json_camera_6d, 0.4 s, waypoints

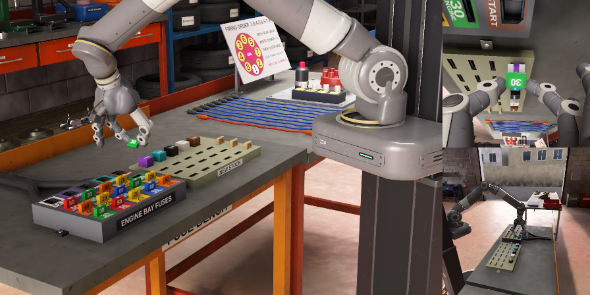R -222 -24 1727, 25 75 61, -84 -15 52, 25, tips 0 -26 175, 30 95 176, 0 22 177, -30 94 176. Base. Camera 563, -2 -96 -29
{"arm": {"position": [-0.222, -0.024, 1.727], "rotation": [-0.481, 0.647, -0.592, -0.840, -0.146, 0.522], "gripper": 0.025, "thumb": [0.000, -0.026, 0.175], "index": [0.030, 0.095, 0.176], "middle": [0.000, 0.022, 0.177], "ring": [-0.030, 0.094, 0.176]}, "base": [0.000, 0.000, 0.000]}

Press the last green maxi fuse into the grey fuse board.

{"arm": {"position": [-0.231, 0.012, 1.723], "rotation": [-0.453, 0.717, -0.529, -0.840, -0.144, 0.524], "gripper": 0.011, "thumb": [0.000, -0.018, 0.173], "index": [0.030, 0.095, 0.176], "middle": [0.000, 0.010, 0.173], "ring": [-0.030, 0.095, 0.176]}, "base": [0.000, 0.000, 0.000]}
